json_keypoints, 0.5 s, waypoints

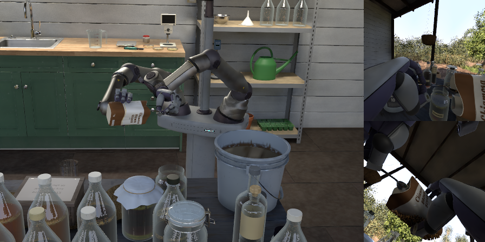R 816 -74 322, 92 38 -10, 4 17 98, 78, tips 18 1 137, 27 97 139, 5 93 138, -16 96 134. L 734 57 293, 77 15 -62, -18 -88 -43, 0, tips 18 -41 112, 24 -58 113, 6 -37 102, -11 -28 77. Camera 2185 616 856, -89 -30 -35, -33 94 3
{"right": {"points": [706.0, -120.2, 334.1, 814.1, -82.7, 273.4, 818.2, -66.1, 369.7], "thumb": [18.4, 0.9, 136.8], "index": [26.7, 97.3, 138.9], "middle": [5.5, 93.1, 138.0], "ring": [-15.8, 96.0, 134.1]}, "left": {"points": [640.8, 38.8, 367.3, 731.9, 47.8, 289.0, 735.4, 65.5, 297.6], "thumb": [18.0, -41.2, 112.2], "index": [23.7, -57.9, 113.1], "middle": [5.5, -36.7, 101.5], "ring": [-10.8, -27.6, 77.4]}}

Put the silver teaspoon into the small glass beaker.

{"right": {"points": [705.8, -120.2, 334.5, 814.3, -81.5, 281.5, 817.7, -67.4, 362.5], "thumb": [17.9, 18.1, 137.0], "index": [26.6, 93.7, 139.2], "middle": [5.5, 84.7, 136.9], "ring": [-15.8, 94.7, 134.1]}, "left": {"points": [623.0, 58.6, 355.6, 713.7, 87.6, 281.9, 714.3, 104.7, 292.1], "thumb": [18.1, -41.5, 111.4], "index": [23.8, -57.2, 112.6], "middle": [5.5, -38.3, 104.3], "ring": [-10.8, -27.8, 78.1]}}
